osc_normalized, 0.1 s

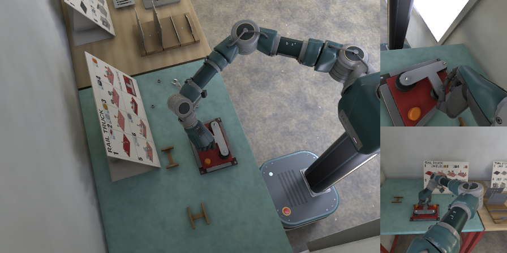R 545 -156 53, 1 0 -100, -50 86 0, 8, tips 18 31 107, 18 63 108, 7 44 74, -10 40 66, -22 39 60. Base. Camera 730 291 1245, -12 -40 -91, -96 29 0

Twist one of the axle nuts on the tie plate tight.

[-0.006, -0.001, -0.003, 0.002, -0.009, 0.320, 0.85, 0.000, 0.000, 0.000, 0.000, 0.000, 0.000, 0.000, 0.000, 0.000, 0.000, 0.000, 0.000, 0.000, 0.000, 0.000, 0.000, 0.000, 0.000]
